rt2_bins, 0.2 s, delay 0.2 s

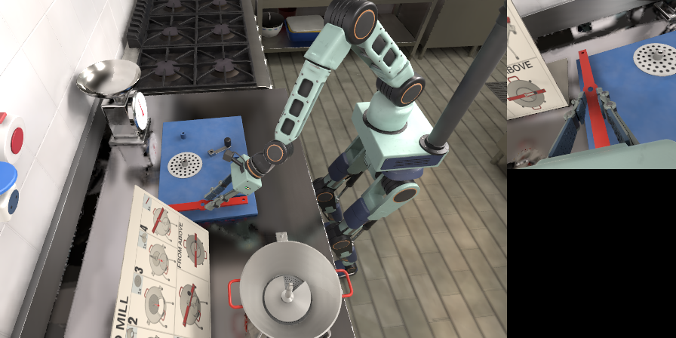R 643 214 65, 71 1 -70, 2 -100 0, 25. Base. Camera 582 785 881, -8 -64 -77, -99 11 1

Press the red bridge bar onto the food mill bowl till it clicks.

0 123 130 164 127 129 141 255 128 128 128
